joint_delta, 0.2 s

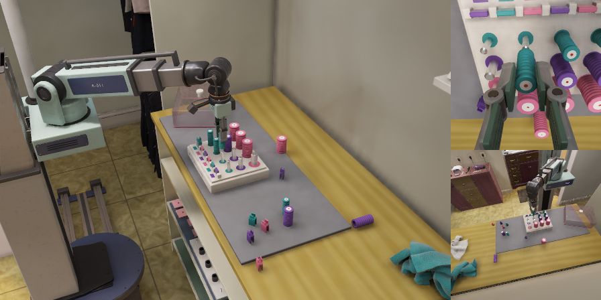R joints 38 100 64 64 0 -99 -38, 509 -355 1028, 0 0 -100, 0 100 0, 20. Torso joints 668. Base. Camera 71 -1564 1854, 29 77 -57, 93 -37 -3

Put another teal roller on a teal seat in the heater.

R500487499499500513500492 B500500500
